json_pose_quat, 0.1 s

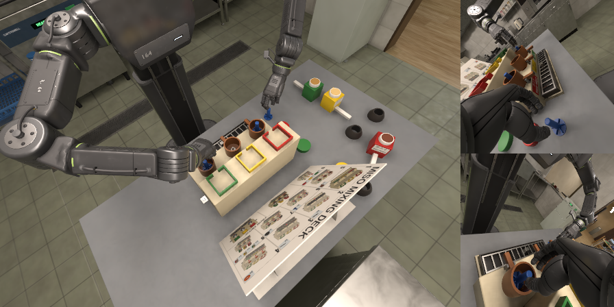R 454 -113 161, -1 1 -100, -50 86 2, 22, tips 13 22 104, 20 56 105, 5 56 105, -9 35 50, -18 34 45. L 380 234 87, 0 0 -100, -34 94 0, 31, tips 12 -18 105, 20 -61 105, 6 -61 106, -9 -34 55, -18 -33 50. Base. Camera 781 -188 750, -43 22 -88, 61 78 -10
{"right": {"position": [0.454, -0.113, 0.161], "rotation": [0.003, 0.260, -0.966, -0.007], "gripper": 0.022, "thumb": [0.013, 0.022, 0.104], "index": [0.020, 0.056, 0.105], "middle": [0.005, 0.056, 0.105], "ring": [-0.009, 0.035, 0.050], "little": [-0.018, 0.034, 0.045]}, "left": {"position": [0.380, 0.234, 0.087], "rotation": [0.002, -0.174, 0.985, 0.000], "gripper": 0.031, "thumb": [0.012, -0.018, 0.105], "index": [0.020, -0.061, 0.105], "middle": [0.006, -0.061, 0.106], "ring": [-0.009, -0.034, 0.055], "little": [-0.018, -0.033, 0.050]}, "base": [0.000, 0.000, 0.000]}

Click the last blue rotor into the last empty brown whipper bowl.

{"right": {"position": [0.454, -0.113, 0.170], "rotation": [0.004, 0.260, -0.965, -0.008], "index": [0.020, 0.057, 0.105], "middle": [0.005, 0.057, 0.105], "ring": [-0.009, 0.034, 0.052], "little": [-0.018, 0.034, 0.048]}, "left": {"position": [0.380, 0.233, 0.087], "gripper": 0.030, "thumb": [0.013, -0.018, 0.105], "index": [0.020, -0.060, 0.106], "middle": [0.005, -0.061, 0.106]}}
